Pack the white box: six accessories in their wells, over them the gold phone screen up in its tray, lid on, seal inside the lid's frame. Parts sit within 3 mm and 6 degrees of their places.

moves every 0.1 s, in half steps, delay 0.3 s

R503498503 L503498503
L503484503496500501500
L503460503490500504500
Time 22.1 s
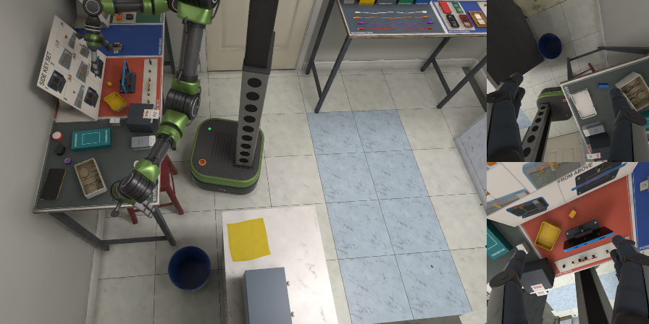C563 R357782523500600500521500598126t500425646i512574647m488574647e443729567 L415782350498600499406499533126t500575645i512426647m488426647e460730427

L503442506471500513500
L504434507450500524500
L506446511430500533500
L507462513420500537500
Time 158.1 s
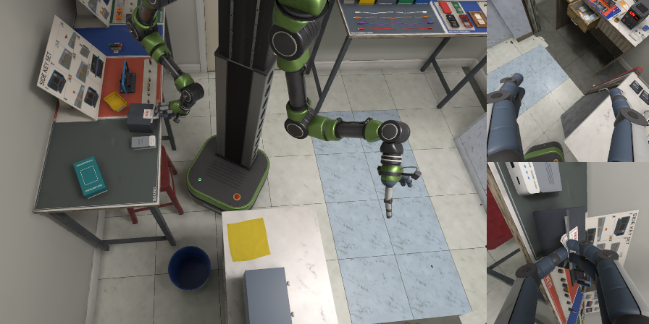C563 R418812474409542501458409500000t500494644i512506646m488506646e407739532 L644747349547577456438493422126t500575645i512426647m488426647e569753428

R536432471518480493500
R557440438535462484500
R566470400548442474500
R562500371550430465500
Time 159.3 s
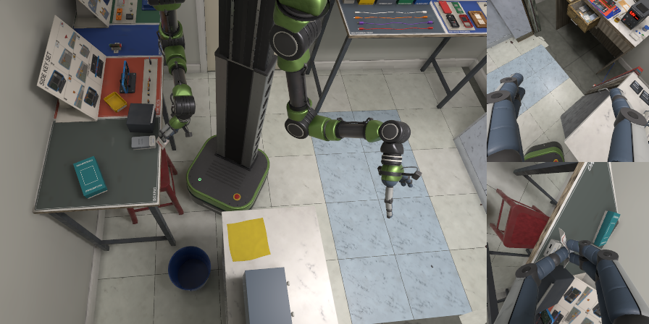C563 R430807431445577467456440433000t500494644i512506646m488506646e442752523 L644747349547577456438493422126t500575645i512426647m488426647e569753428

R386482371488430472500
R372474385484430476500
R355466405481432479500i500493497m500492496
R346462421478434485500
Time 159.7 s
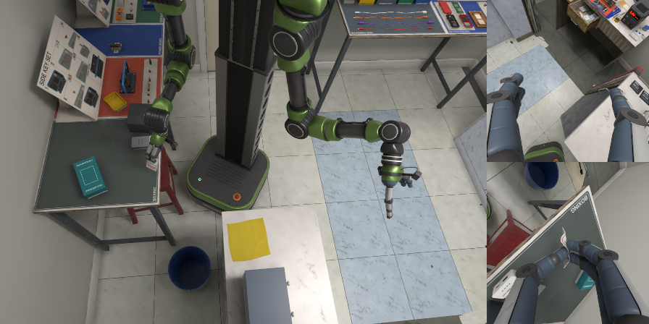C563 R420807410472584453470446422000t500494644i512506646m488506646e449756509 L644747349547577456438493422126t500575645i512426647m488426647e569753428

R336460445477436489500
R331458465476438493500
R327460489477440498500
R325464509477442500500
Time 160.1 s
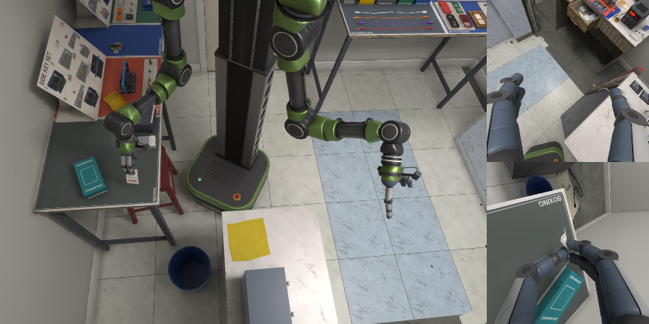C563 R396802393504579439495439421000t500494644i512506646m488506646e441757484 L644747349547577456438493422126t500575645i512426647m488426647e569753428

R327476530479446505500
R334490543479450507500
R368516545485462507500
R407536539490474507500
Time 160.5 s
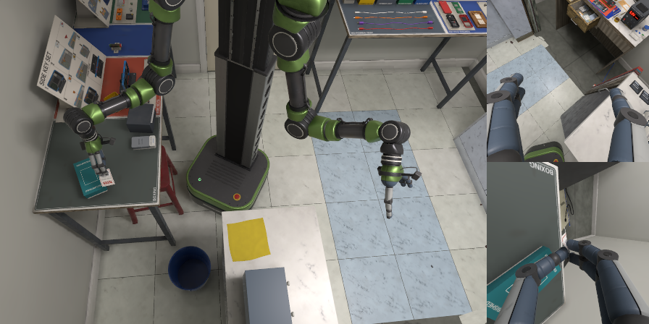C563 R370797392525571434517430431000t500494644i512506646m488506646e424753473 L644747349547577456438493422126t500575645i512426647m488426647e569753428

R451540525494486506500
R479532513
R493518507
R500510503
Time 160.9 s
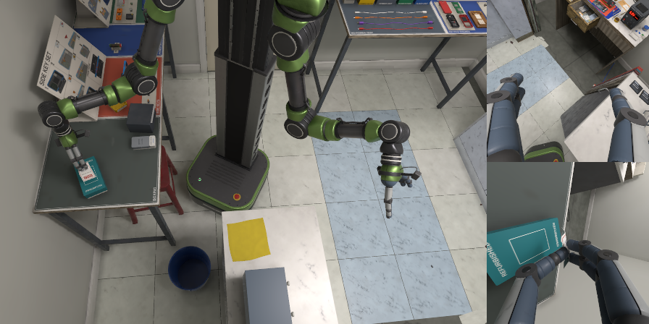C563 R354799397535567434530426440000t500494644i512506646m488506646e413749470 L643747349547577456438493422126t500575645i512426647m488426647e569753428

hold
hold
hold
hold
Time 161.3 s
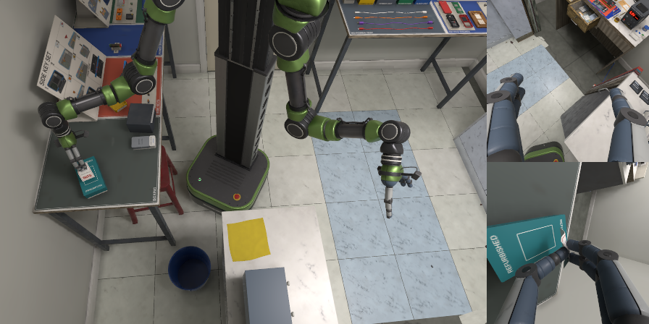C563 R352803398535567434532426441000t500494644i512506646m488506646e412749470 L644747349547577456438493422126t500575645i512426647m488426647e569753428

hold
R499516504
R497532506500500497500
R495548511
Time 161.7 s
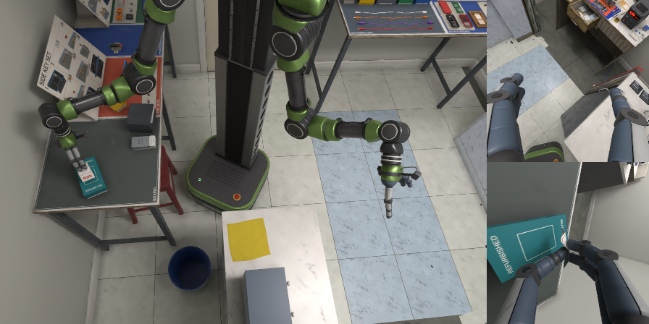C563 R352803398535567435532426441000t500494644i512506646m488506646e412749470 L644747349547577456438493422126t500575645i512426647m488426647e569753428

R492552517
R489552523500500500500
R488548524
R489536523
